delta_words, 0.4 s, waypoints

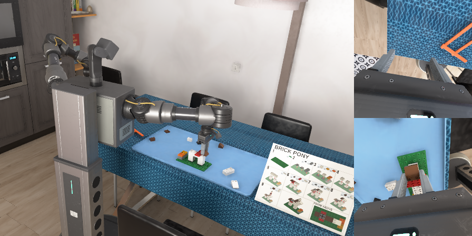R 219 920 1606, 0 100 0, -55 0 -84, 30. L -527 838 2053, 0 100 0, 83 0 -55, 85. Base. Camera 1025, 3 41 91, 100 -7 0

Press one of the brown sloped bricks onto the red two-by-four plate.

R left 3 down 2 away 2 cw 1 close 11 L right 0 B500500500
